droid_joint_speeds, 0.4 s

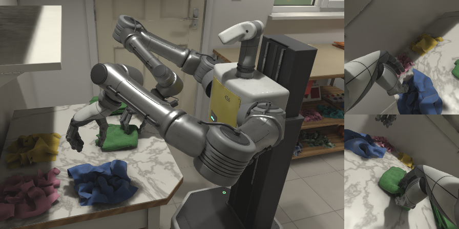R joints 107 49 -83 139 -120 92 -65, 459 -69 833, 21 0 -98, 98 0 21, 29, tips 15 28 134, 25 73 135, 6 74 135, -11 74 131. L joints 94 63 -64 98 -100 78 -132, 632 138 944, 0 0 -100, -98 18 0, 39, tips 14 -23 134, 25 -78 135, 7 -78 135, -12 -79 132. Torso joints 477. Base. Camera 657 901 1457, -30 -82 -49, -95 31 5

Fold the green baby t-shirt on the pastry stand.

[0.05, 0.09, 0.06, -0.05, 0.19, -0.08, -0.14, 0.66, -0.002, -0.011, 0.000, 0.000, 0.009, 0.000, 0.000, 0.009, 0.000, 0.000, 0.011, 0.000, 0.00, 0.00, 0.00, 0.00, 0.00, 0.00, 0.00, 0.63, 0.000, 0.000, 0.000, 0.000, 0.000, 0.000, 0.000, 0.000, 0.000, 0.000, 0.000, 0.000, 0.000, 0.000, 0.000, 0.000]
